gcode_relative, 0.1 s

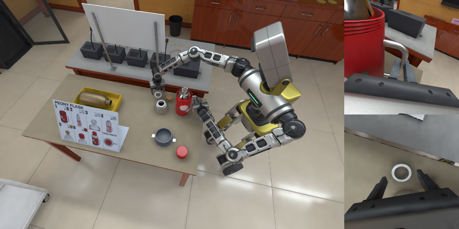R 497 -493 45, 0 0 -100, -100 7 0, 80. L 271 -278 110, -17 -92 -34, -98 18 0, 12. Base. Camera 724 345 1089, -21 -49 -85, -93 36 2

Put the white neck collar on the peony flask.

T1 G91 G1 X0.0 Y-0.1 Z-9.2
T2 G91 G1 X0.0 Y0.0 Z0.0 A0.0 B0.0 C0.0 S0.0
